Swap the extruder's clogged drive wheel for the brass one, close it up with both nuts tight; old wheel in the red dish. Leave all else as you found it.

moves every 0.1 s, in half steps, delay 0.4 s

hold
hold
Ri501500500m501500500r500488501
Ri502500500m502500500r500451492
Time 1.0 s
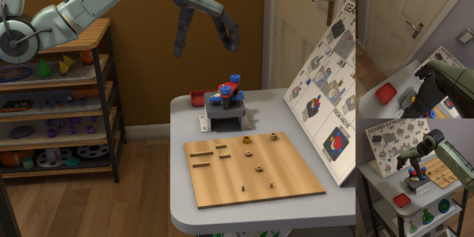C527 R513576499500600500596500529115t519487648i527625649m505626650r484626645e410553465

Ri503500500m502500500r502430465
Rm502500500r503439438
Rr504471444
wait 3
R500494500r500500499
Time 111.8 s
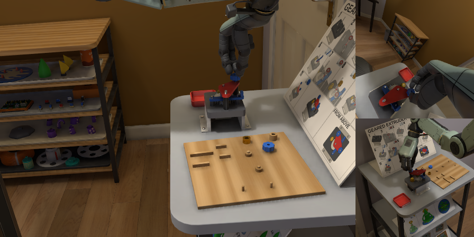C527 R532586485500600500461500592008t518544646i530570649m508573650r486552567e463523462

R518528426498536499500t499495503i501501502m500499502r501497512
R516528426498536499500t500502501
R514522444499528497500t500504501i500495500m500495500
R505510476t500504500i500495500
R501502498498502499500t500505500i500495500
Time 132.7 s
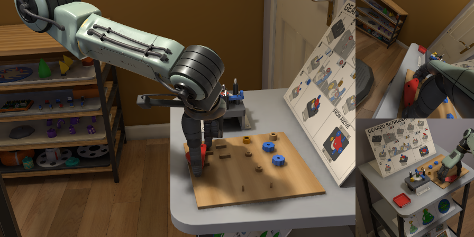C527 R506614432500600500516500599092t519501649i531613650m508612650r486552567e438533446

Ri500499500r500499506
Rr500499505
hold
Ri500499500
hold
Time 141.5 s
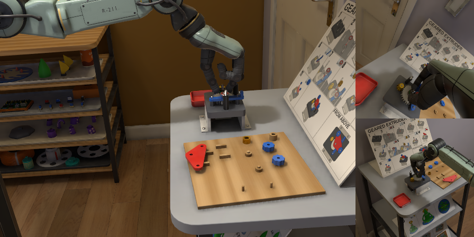C527 R523596479500600500600500503004t520538648i521570650m508552587r487548577e408538464

R500498500
R500488500m500500496r500501497
R500478500
R500472500m500501497r500501497
R499468502
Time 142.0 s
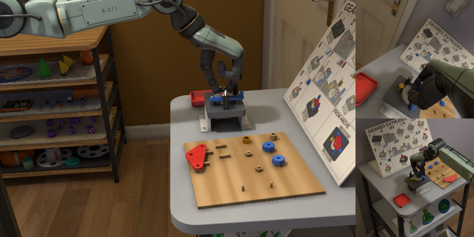C527 R523596479500600500600500503004t520538648i522570650m508552581r487549572e408538464

R497472505500502500500
R497482512500506500500m500501499r500502499
R490506531499514502500
R484526550500522500500
R480536564500526500500
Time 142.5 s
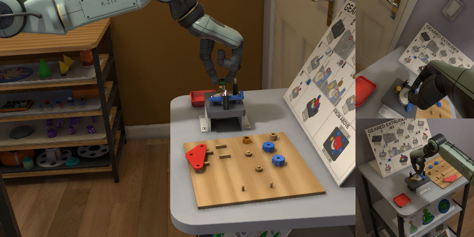C527 R523590479500600500600500502004t520538648i522570650m508553577r487550568e408538464

R478540572500530500500
R477542575500532500500
R477544575500532500500
R478544574502532501500
R479540570502530501500
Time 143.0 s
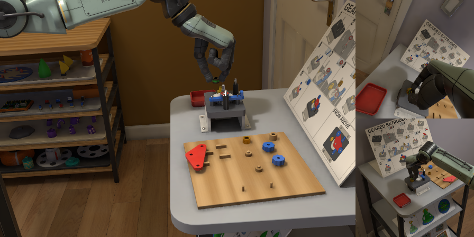C527 R519593492500600500599500484005t520538648i522570650m508554576r487552567e407538464

R484536552502522501500
R491530527502512501500
R497520510
R499510502
hold
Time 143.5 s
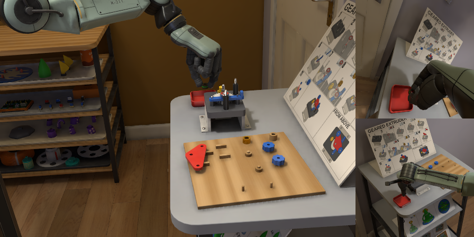C527 R513605511501600500590499455005t520538648i522570650m508554576r487552567e415538469

R500500500
hold
hold
hold
R498512499500502500500
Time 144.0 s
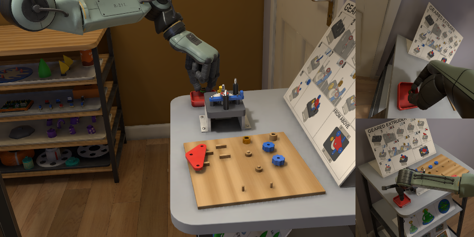C527 R512609514500600500588500452005t520538648i522570650m508554576r487552567e417538471

R497524501
R499526502
R499522502t501508498i501493498
R500514500t500503499i500498499
Rt500499500i500501500
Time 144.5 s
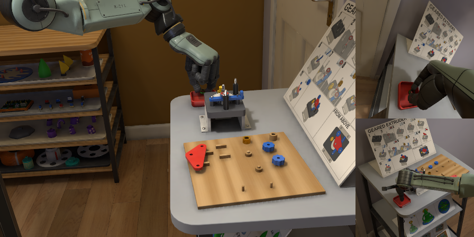C527 R512611514500600500588500452005t520538648i522570650m508554576r487552567e418538471

hold
Rt500499500
Rt500499500i500501500
Rt500497500i499503500
Rt500496500i499504500
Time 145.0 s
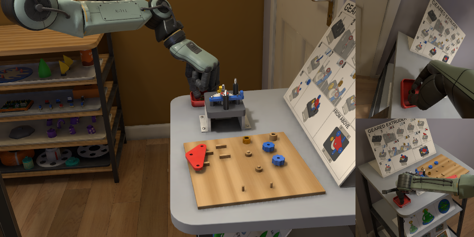C527 R512615514500600500588500452006t519538648i521572650m508554576r487552567e418538472

Rt500497500i499504500m500500502r500499502
Rt500499500i499503500m500501505r500498506
Rt500501500i500502500m500500506
Rm500498509r500499506
Rm500498507r500499506
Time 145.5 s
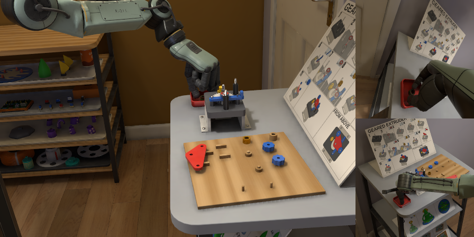C527 R512615514500600500588500452012t519534648i521575650m508554576r487552567e418538472

Rm500500503r500499506
Rm500500503r500499504
R500498500
R500486500m500500502
R500472500m500500502
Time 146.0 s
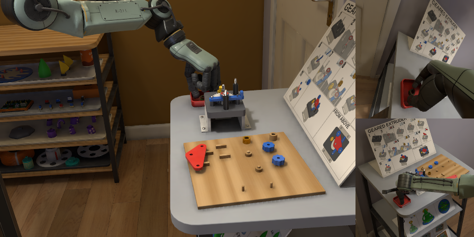C527 R512615514500600500588500452012t519534648i521578650m508552587r487549577e418538472

R500454500
R500438500
R501418498
R502408492499498502500t500498500i499502500
R509418469499492502500
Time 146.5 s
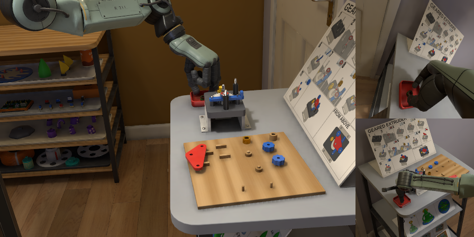C527 R512612514500600500588500452012t519534648i521578650m508552589r487549579e418538471

R518438444500486500500
R526466424498480499500i500501500
R529490408498476499500
R531502404500474500500
R530504406500476500500
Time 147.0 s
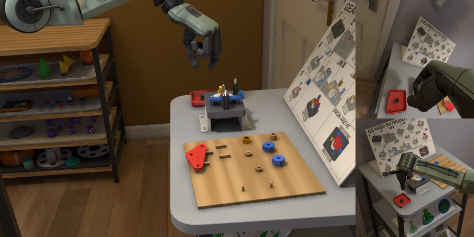C527 R513590511500600501589500454014t519533648i520579650m508552590r487549579e415538469

R531504408498476499500
R531504408499476497500
R530506406499476497500
R529508403498476499500
R530518406498476499500
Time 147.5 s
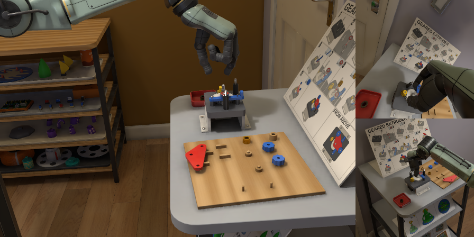C527 R521586487499600501597501475015t519532648i520580650m508552590r487549579e409538464

R531538413498478499500
R523562429498482499500
R514580453498488499500
R507578477498494499500
R501556494
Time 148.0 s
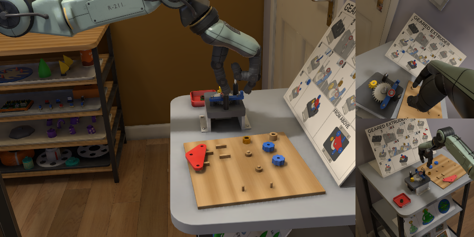C527 R531590458500600501600500501015t519532648i520580650m508552590r487549579e414538464

R500532500
R499516502
R499506502
hold
hold
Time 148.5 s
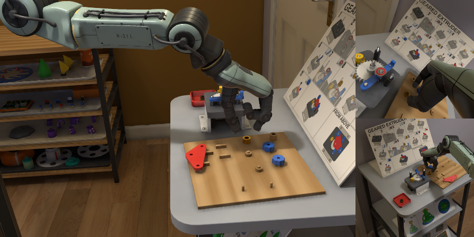C527 R534608449499600500600501509015t519532648i520580650m508552590r487549579e422537462

R498510504
R499520506
R500524504
R500522500
R498512499
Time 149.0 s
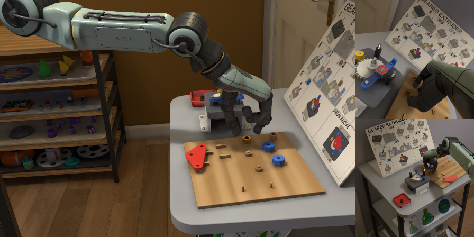C527 R534609449500600500600500509015t519532648i520580650m508552590r487549579e422537462

hold
hold
R500502500500502500500t500501500i500498500
Rt500504500i500494500
R500502500500500500500
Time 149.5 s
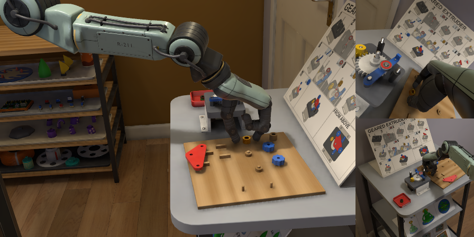C527 R533614450500600500600500509015t519532648i520580650m508552590r487549579e422537461

Rt500504500i501493499
Rt500503500i501492499
Rt500503500
Rt500503500i501495500
Rt500504500i500499500
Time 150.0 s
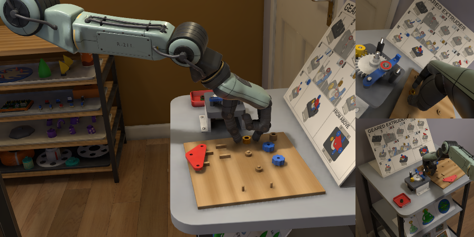C527 R534614450500600500600500509010t519536648i520577651m508552590r487549579e422537462

Rt501502500i501496499m500500499
Rt500505498i501492497m500500497r500500498
Rt501508497i502488496m500499496r500500496
Rm500500496
Rt501509497m500500496r500500496
Rt501509498m500500496r500500497
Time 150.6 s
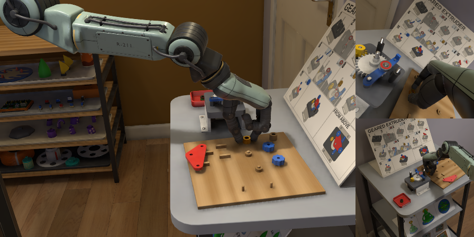C527 R534614450500600500600500509005t519539649i521573651m508552590r487549579e422537462

Rm500500496r500500497
R500500500m500500496r500501497
R500490500
R500474500t501507498i501492498m500500496r500501497
R500448500t501504499i501495499r500501497
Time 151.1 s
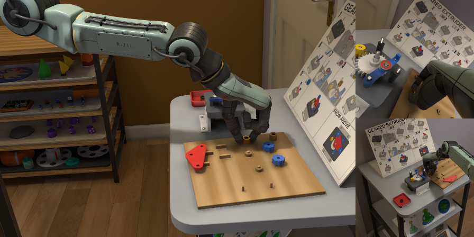C527 R534614450500600500600500509003t520539648i521571650m508552584r487549574e422537462

R497426505i500496499m500501498r500501499
R494418522500502500500m500501501
R486420542t500506499i500494499
R479434566499504502500i501493498m499500500
R477448580500506500500t500507498i501492497m500500499r500500499
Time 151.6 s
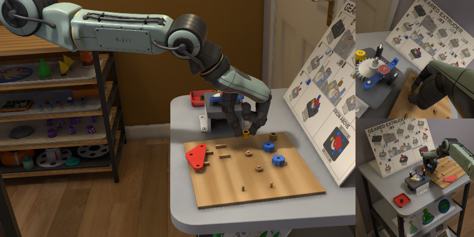C527 R533608450500600500600500509004t520539648i521571650m509552578r487550570e421538462

R472456584502506501500t501509498i502491497m500500498r500501498
R474460581502506501500t501510497i501491497m500501498
R479480566
R485504548502502501500
R491520527502502501500
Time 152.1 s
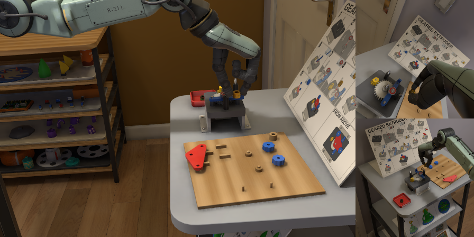C527 R529589464501600499600499505004t519538649i521571650m508553578r487551570e413538464

R497524510
R499516502t501508498i501492498m500500499
R501506498t501505499i501495499
R501502498t501504499i500496499m500499502r500499502
Rm500499503
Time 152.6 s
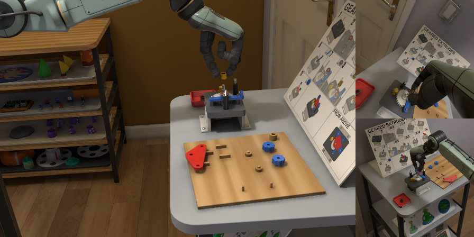C527 R524585479500600500600500501004t519539648i521571650m508554576r487552568e408538464

Rm500499504r500499503
hold
hold
R500502500500502500500
R502504501
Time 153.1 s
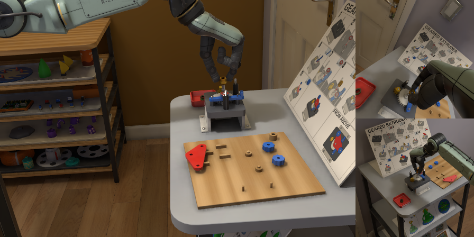C527 R523588479500600500600500501005t520538648i521571650m508553577r487551569e408538464

R502508501
R500512500
R500514500
R500516500
R500516500
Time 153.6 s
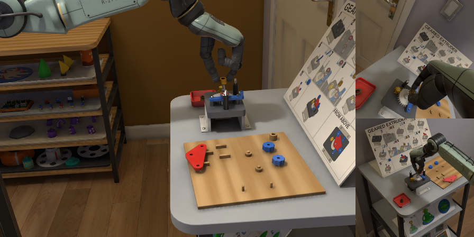C527 R524589479500600500600500500005t520538648i521571650m508553580r487551571e408538464

R500514500
R500508500
hold
hold
hold
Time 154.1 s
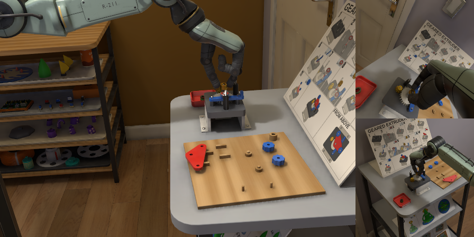C527 R524593479500600500600500500005t520538648i521571650m508553580r487551571e408538464

R500506500
R500512500t501503499i501497499m500500501
R500508500t500501500i500499500
Rt500499500i500501500m500500499
Rm500500499
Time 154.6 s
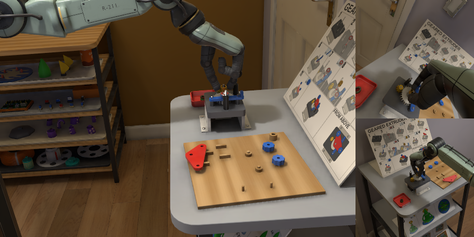C527 R524594479500600500600500500005t520538648i521571650m508553580r487551571e408538464

Rt500499500i500501500
Rt500499500i500501500
Rt500497500i499503500
Rt500494500i499507500m500500503r500499503
Rt500495500r500498505
